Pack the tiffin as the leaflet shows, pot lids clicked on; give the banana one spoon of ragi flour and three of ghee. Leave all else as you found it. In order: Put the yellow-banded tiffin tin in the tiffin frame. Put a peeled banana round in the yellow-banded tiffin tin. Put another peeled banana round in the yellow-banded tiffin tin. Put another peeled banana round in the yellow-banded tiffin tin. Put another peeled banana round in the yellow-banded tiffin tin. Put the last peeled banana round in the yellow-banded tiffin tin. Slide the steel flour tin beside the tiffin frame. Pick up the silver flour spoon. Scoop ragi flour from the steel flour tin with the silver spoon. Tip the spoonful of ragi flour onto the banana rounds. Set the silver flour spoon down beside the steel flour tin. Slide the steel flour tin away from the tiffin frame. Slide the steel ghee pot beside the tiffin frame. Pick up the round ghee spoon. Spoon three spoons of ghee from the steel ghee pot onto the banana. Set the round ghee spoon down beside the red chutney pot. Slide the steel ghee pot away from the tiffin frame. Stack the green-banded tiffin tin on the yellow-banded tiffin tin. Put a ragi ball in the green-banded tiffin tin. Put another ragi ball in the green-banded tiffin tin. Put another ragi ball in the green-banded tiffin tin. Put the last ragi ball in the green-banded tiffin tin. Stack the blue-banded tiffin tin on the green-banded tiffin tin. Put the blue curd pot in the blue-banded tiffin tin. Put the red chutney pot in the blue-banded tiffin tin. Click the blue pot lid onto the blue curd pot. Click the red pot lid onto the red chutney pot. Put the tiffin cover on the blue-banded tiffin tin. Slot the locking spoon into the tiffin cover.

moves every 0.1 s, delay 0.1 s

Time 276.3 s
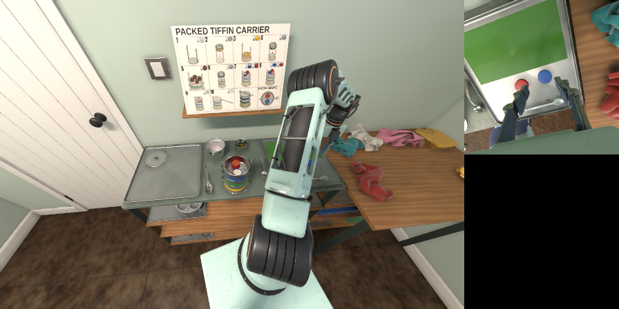C548 R612650387499600499600501505066e548543340 E480548

R500511501e500503502
R499504500e498500500
hold
R500499500
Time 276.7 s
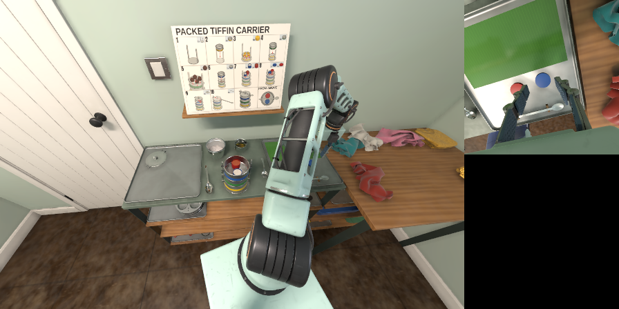C548 R613655387500600499600500505066e550546341 E480548

hold
hold
hold
hold
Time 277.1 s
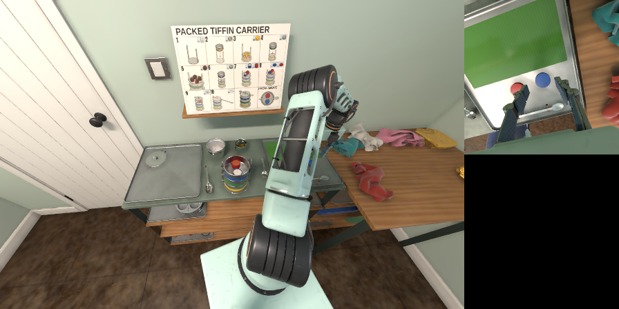C548 R613654387500600500600500505066e549546341 E480548

hold
hold
hold
hold
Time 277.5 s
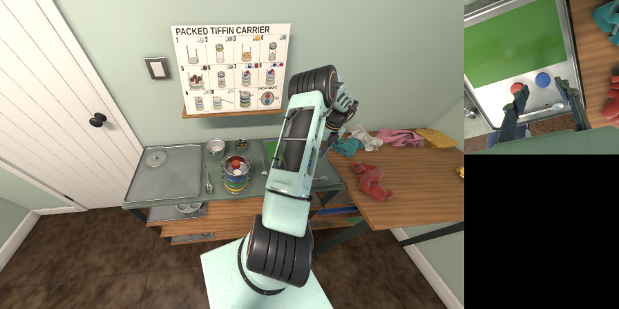C548 R613654387500600500600500505066e549546341 E480548

hold
hold
hold
hold
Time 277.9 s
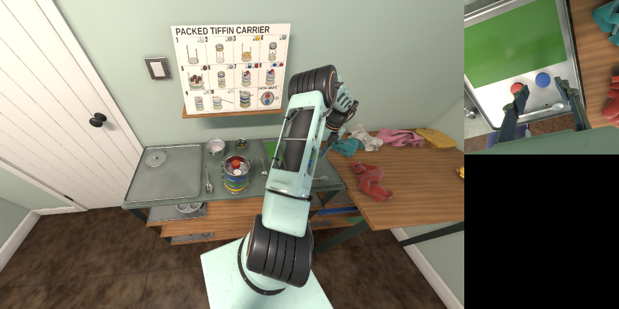C548 R613654387500600500600500505066e549546341 E480548

hold
hold
hold
hold
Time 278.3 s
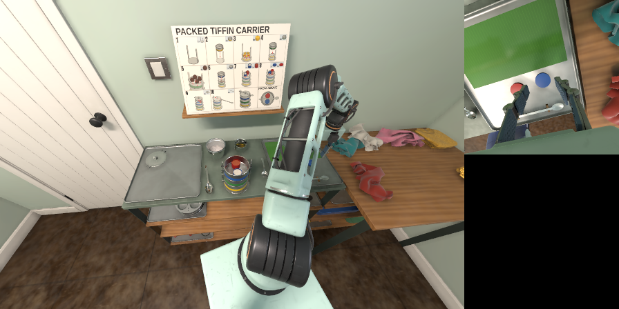C548 R613654387500600500600500505066e549546341 E480548

hold
hold
hold
hold
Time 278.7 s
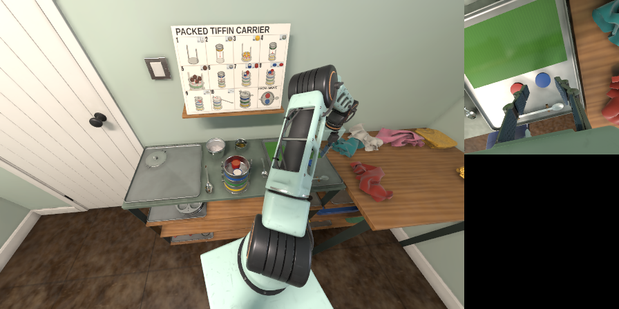C548 R613654387500600500600500505066e549546341 E480548

hold
hold
hold
hold
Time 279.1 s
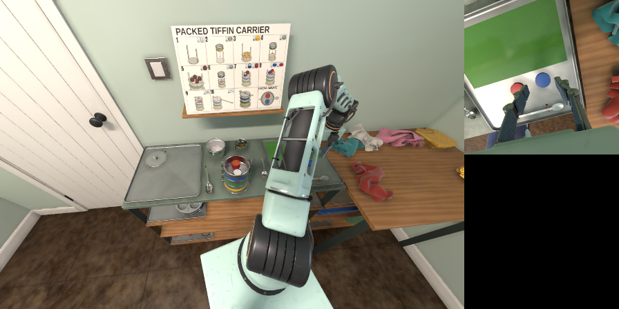C548 R613654387500600500600500505066e549546341 E480548

hold
hold
hold
hold
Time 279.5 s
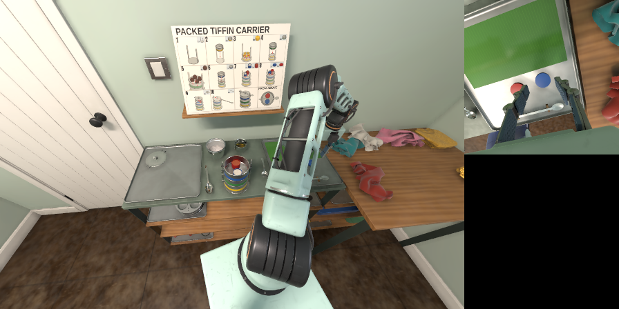C548 R613654387500600500600500505066e549546341 E480548

hold
R501508500
R501517499
R502525499
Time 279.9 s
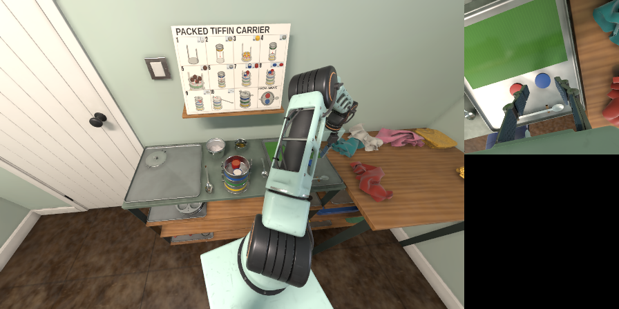C548 R613657387500600500600500505066e550547341 E480548

R502528499
R501523499
R500516500501500500500
R500507500
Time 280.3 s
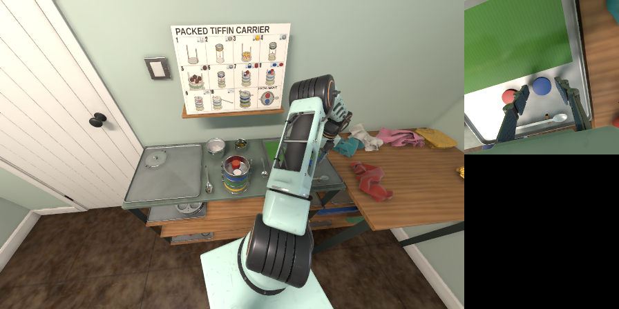C548 R614667387500600499600500505066e552552343 E480548

R500502500
hold
R499500500500500500472
hold
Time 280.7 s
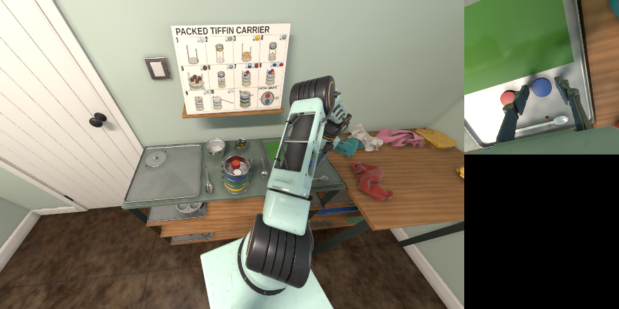C548 R614668387500600500600500505066e553553344 E480548

hold
hold
hold
hold
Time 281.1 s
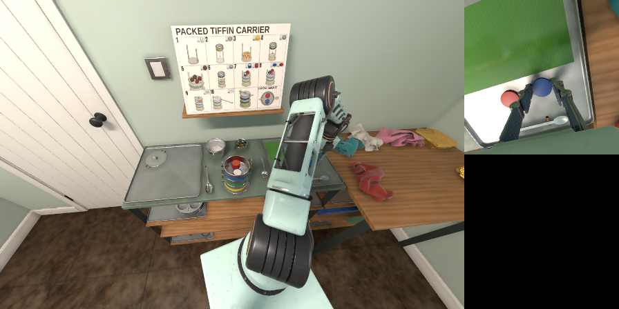C548 R613668387500600500600500505046e553552344 E480548

R499499500
R497490499
R491480497
R476476493
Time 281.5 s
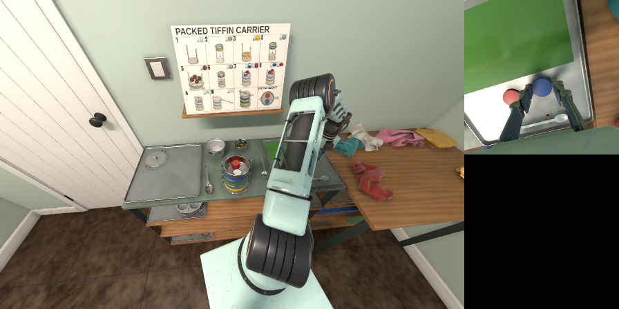C548 R612665386500600500600500505046e552551343 E480548

R463477489e468469490
R456478487
R455478487499499500500
R456478486
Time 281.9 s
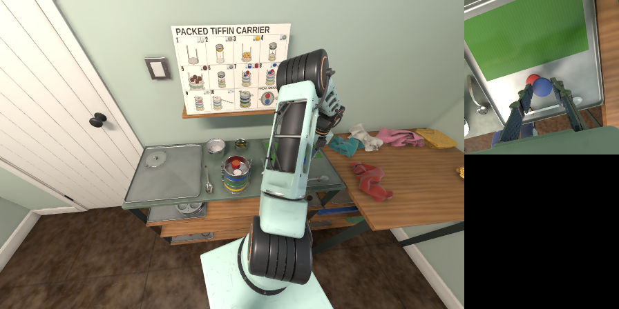C548 R596655382500600501600499505046e540538338 E480548

R455478487
R455478487
R456478487
R455477486e472478473
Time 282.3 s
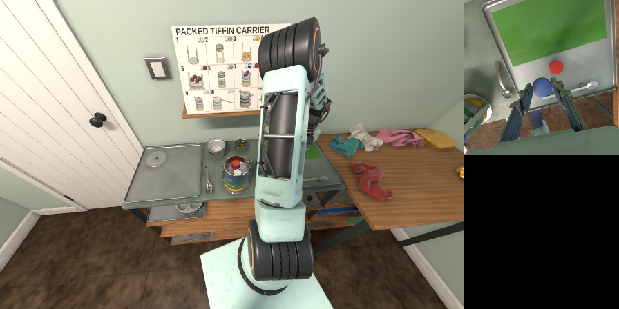C548 R576646376501600501600499506046e527525328 E480548

R455477486499499500500
R455479487
R456479487
R455478487
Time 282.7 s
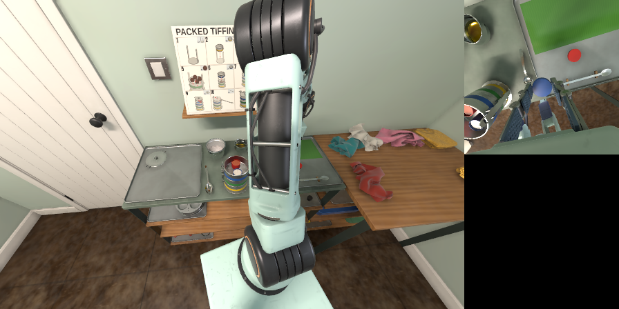C548 R557636370501600501600499507046e516515314 E480548

R455478487
R455478487
R456478487
R456478487
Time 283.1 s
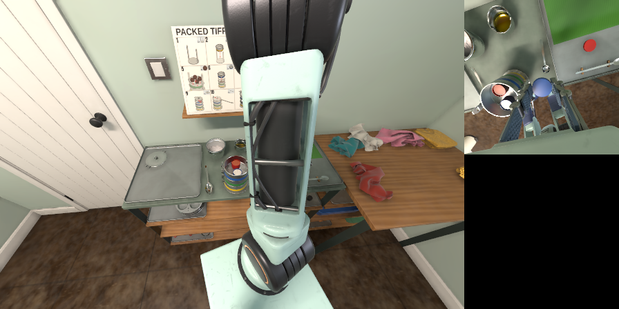C548 R537627364501600501600499507046e512508298 E480548

R455478487500499501500
R454481487
R456487487
R462505489
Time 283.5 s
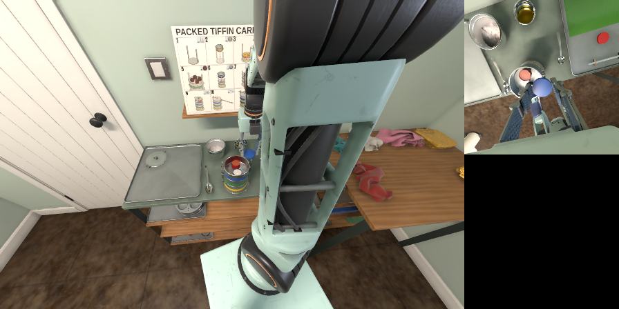C548 R517618359500600501600500508046e516504284 E480548

R471522492499499500500
R484528496
R495522499
R500512500
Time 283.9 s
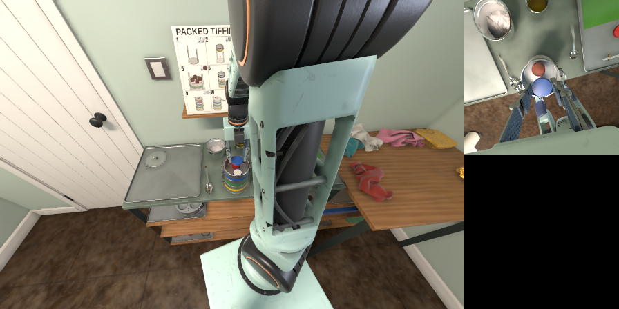C548 R507627355501600499600499509046e511505286 E480548

hold
R500500500
hold
hold
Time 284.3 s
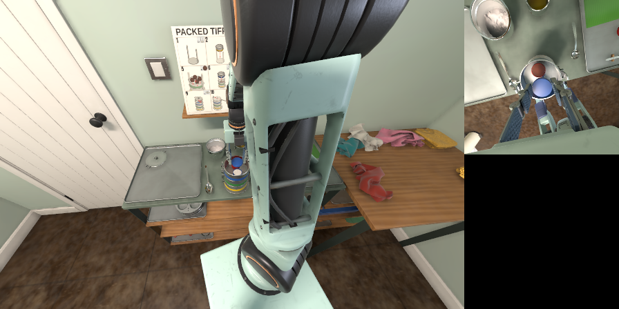C548 R507628356500600500600500509046e511505286 E480548

hold
hold
hold
hold
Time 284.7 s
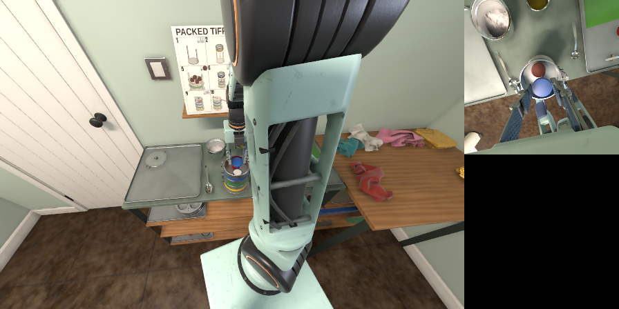C548 R507628356500600500600500509046e511505286 E480548

hold
hold
hold
hold
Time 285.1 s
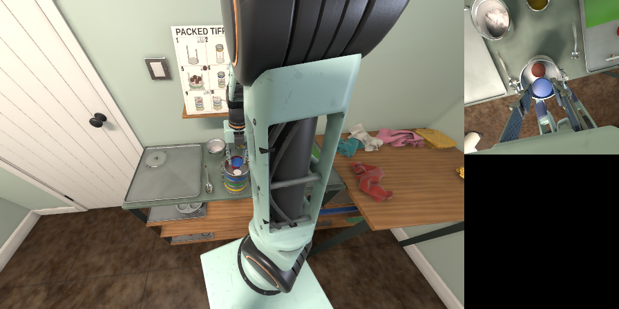C548 R507628356500600500600500509046e511505286 E480548

hold
hold
hold
hold
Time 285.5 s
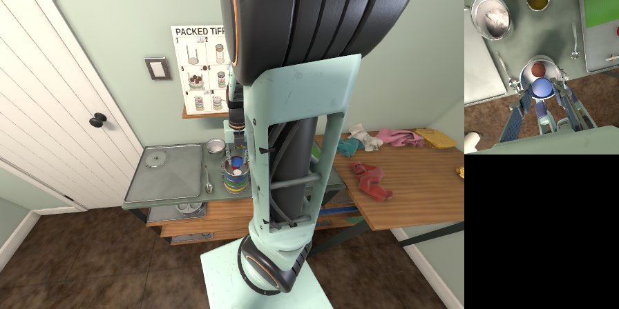C548 R507628356500600500600500509046e511505286 E480548

hold
hold
hold
hold
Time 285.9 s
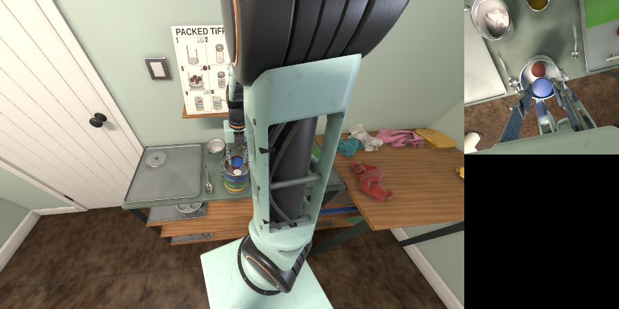C548 R507628356500600500600500509046e511505286 E480548

hold
hold
hold
hold
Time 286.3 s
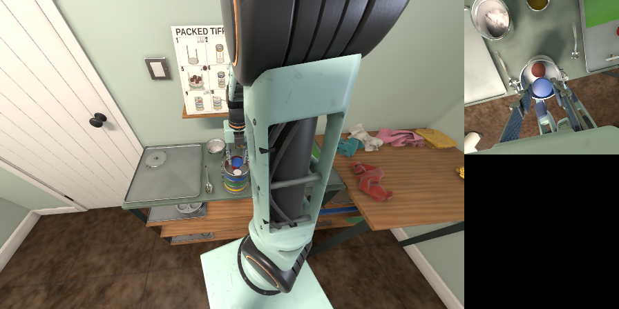C548 R507628356500600500600500509046e511505286 E480548

hold
hold
hold
hold
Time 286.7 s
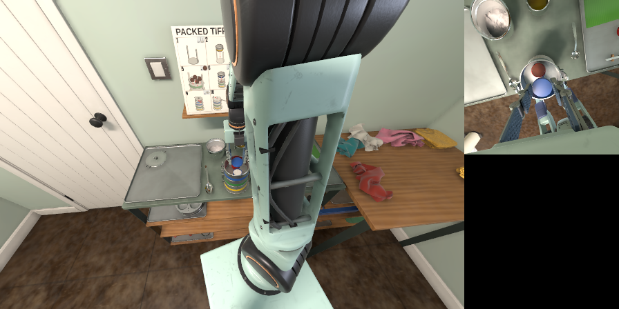C548 R507628356500600500600500509046e511505286 E480548

hold
hold
hold
hold
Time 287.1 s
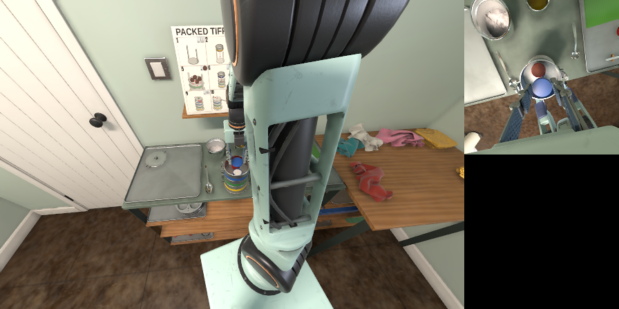C548 R507628356500600500600500509046e511505286 E480548

hold
hold
hold
hold
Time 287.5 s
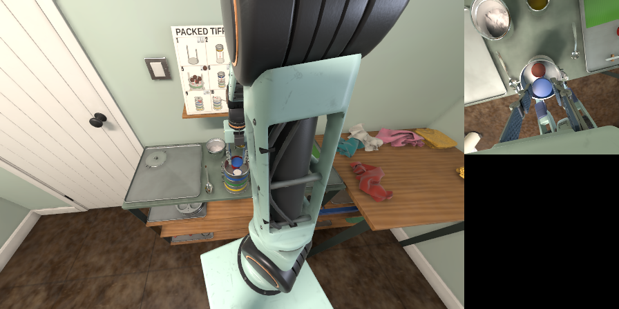C548 R507628356500600500600500509046e511505286 E480548

hold
hold
hold
hold
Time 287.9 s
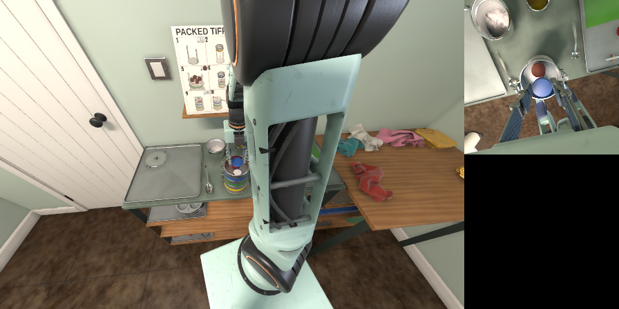C548 R507628356500600500600500509046e511505286 E480548

hold
hold
hold
hold
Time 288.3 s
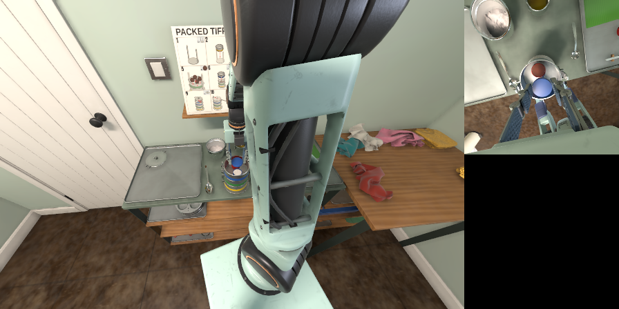C548 R507628356500600500600500509046e511505286 E480548

hold
hold
hold
hold
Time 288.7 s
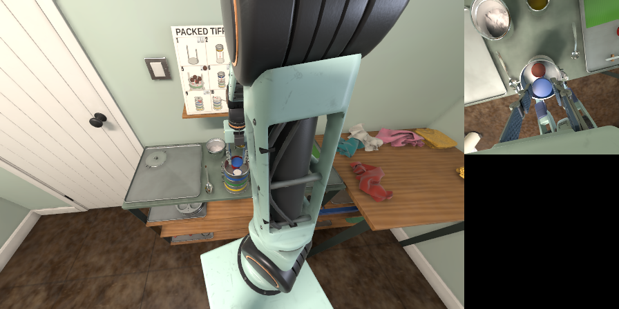C548 R507628356500600500600500509046e511505286 E480548

hold
hold
hold
hold
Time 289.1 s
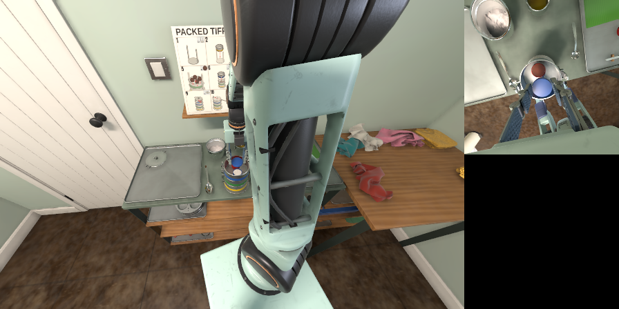C548 R507628356500600500600500509046e511505286 E480548

R501504492
R501508485
R501510486
R501511491
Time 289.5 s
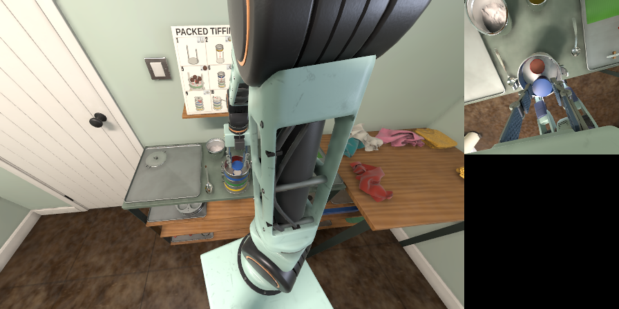C548 R507631351500600500600500509046e513504285 E480548

R500512496
R500511499
R500510500
R500509500
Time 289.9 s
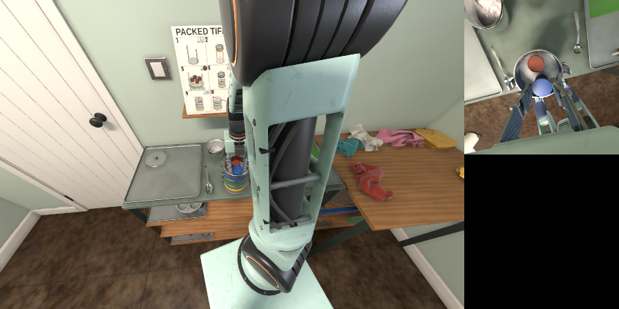C548 R507635350501600500600499509046e511505286 E480548

R500509500
R500508500
R500509499500500501500
R500511499e491504506
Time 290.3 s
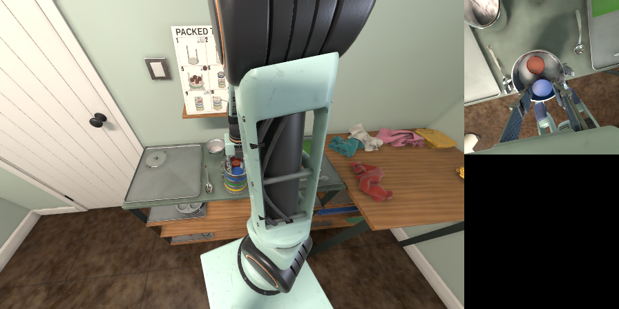C548 R507639350500600500600500509046e509506289 E480548

R500509499
hold
hold
R500502499
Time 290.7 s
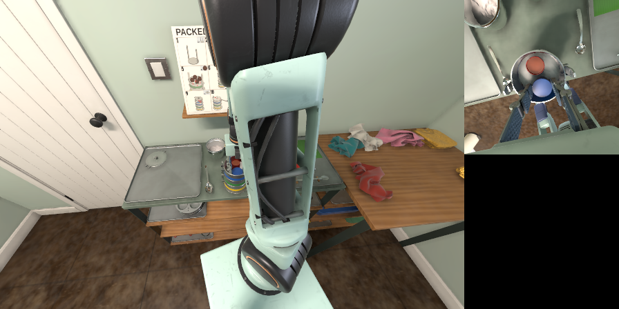C548 R507639351500600500600500509046e507506290 E480548

R500497499
R500493499
R500491499
R498495500
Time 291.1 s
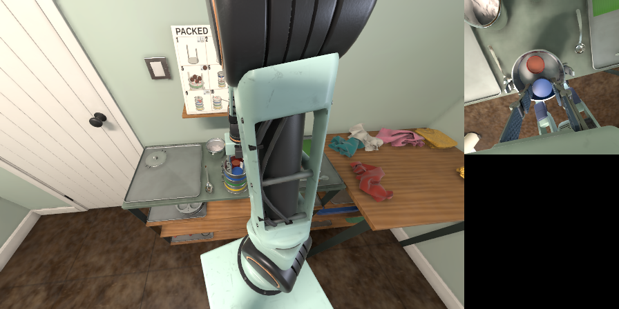C548 R507637350500600500600500509046e508506288 E480548

R497499500
R497503500
R499506500
R500507500
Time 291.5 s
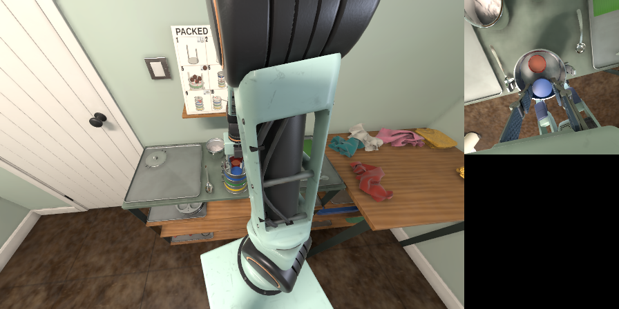C548 R506638350500600500600500509046e508506288 E480548

R500506500
hold
hold
hold
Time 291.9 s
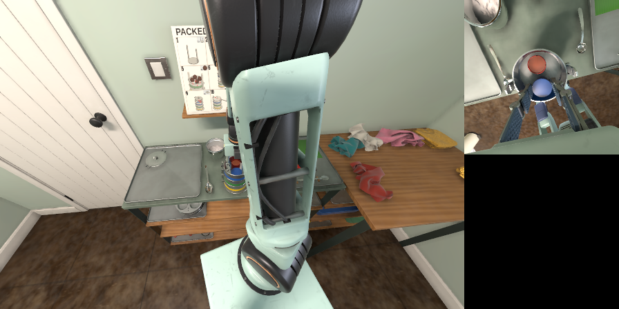C548 R506639350500600500600500509046e507506289 E480548

hold
hold
hold
hold
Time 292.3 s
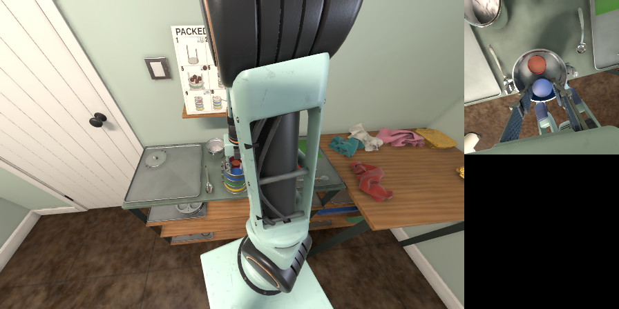C548 R506639350500600500600500509046e507506289 E480548

hold
hold
hold
hold
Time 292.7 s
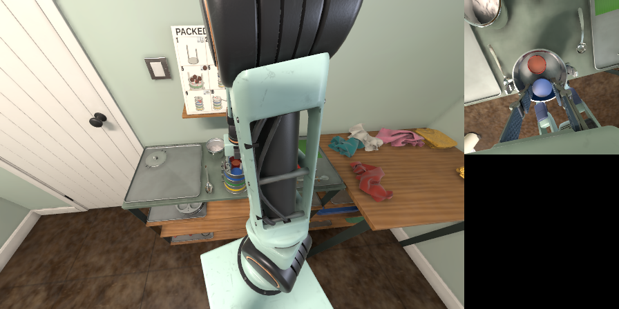C548 R506639350500600500600500509046e507506289 E480548

hold
hold
hold
hold
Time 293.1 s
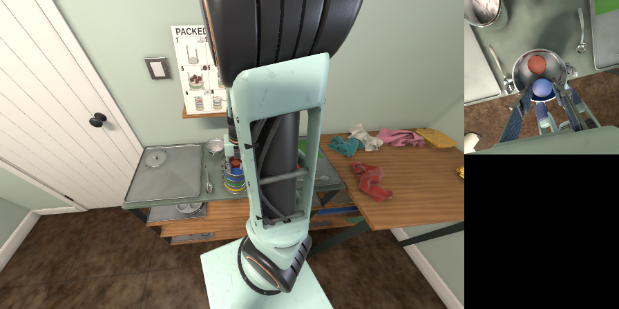C548 R506639350500600500600500509046e507506289 E480548

R500501500500500500515
R500501500500500500506
hold
hold
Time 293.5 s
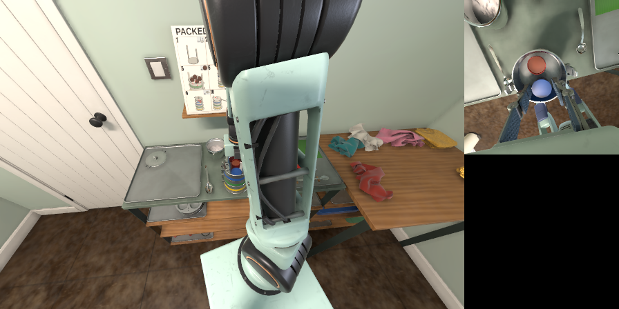C548 R506639350500600500600500509052e507506289 E480548

R500498500
R500489500
R500477500
R502463500
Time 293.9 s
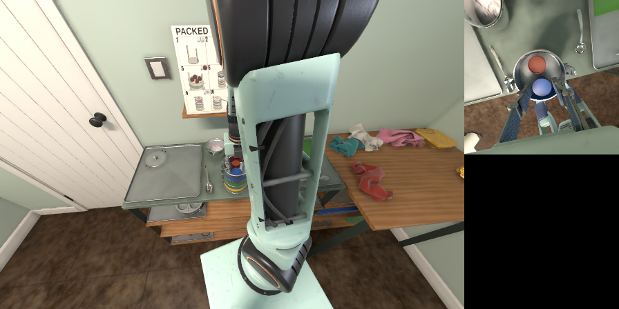C548 R506636350500600500600500509052e509506288 E480548

R507456502500500499503
R521462507
R535475513500499500504
R544493517499499500500
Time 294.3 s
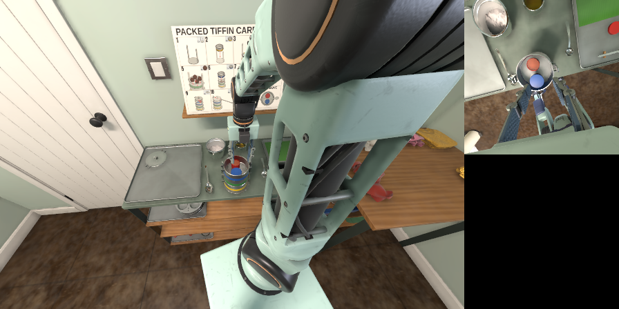C548 R512620352500600501600500509056e520503279 E480548

R548507518499499499500
R548513518
R549513518500499500503
R549514518
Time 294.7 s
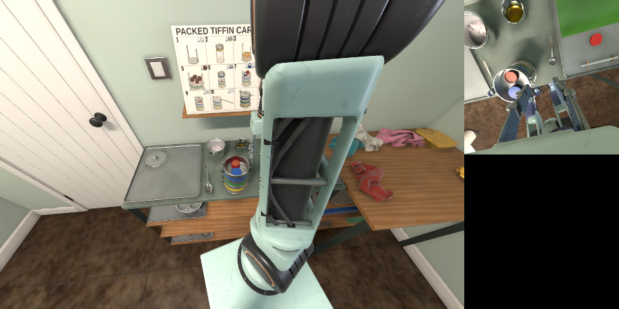C548 R535623361499600499599501511059e514506291 E480548

R549515519500499499500
R549514518501499499500e498515540
R548513518501499499503
R549513518501499499500
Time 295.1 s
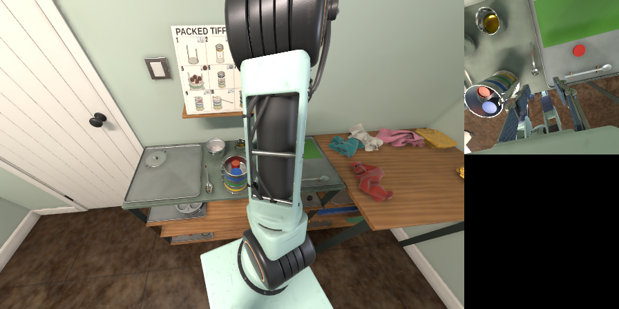C548 R554628367499600499599501512061e513510304 E480548

R549514518
R548514518501499500500
R547515518501498500503
R545519517
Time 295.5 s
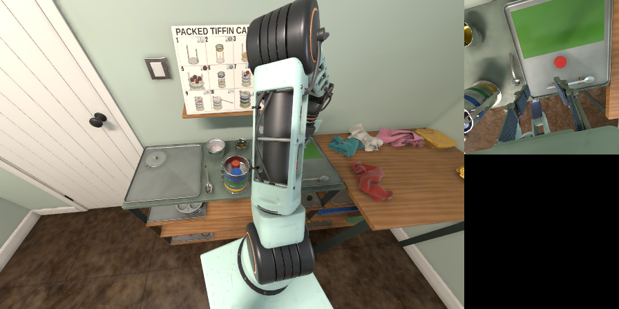C548 R578635376499600499599501514065e524522324 E480548

R541525515
R530534512501499499500
R518538508e514524521
R508532504e507518515
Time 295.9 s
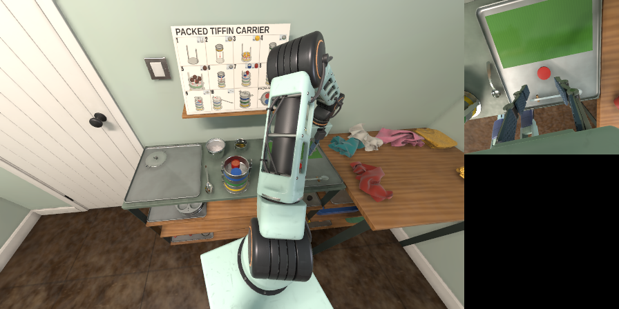C548 R591647381499600499599501515065e532530333 E480548

R502522501
R500510500
hold
hold
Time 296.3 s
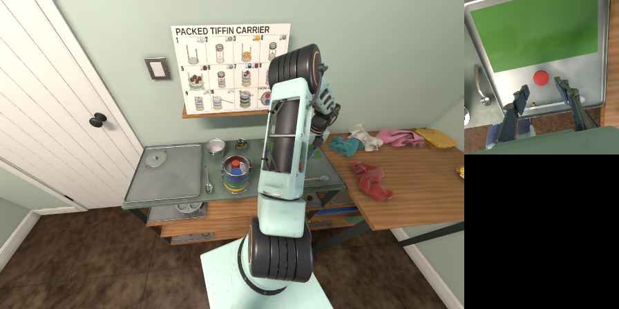C548 R593655381500600500599500515065e535536338 E480548

hold
hold
hold
hold
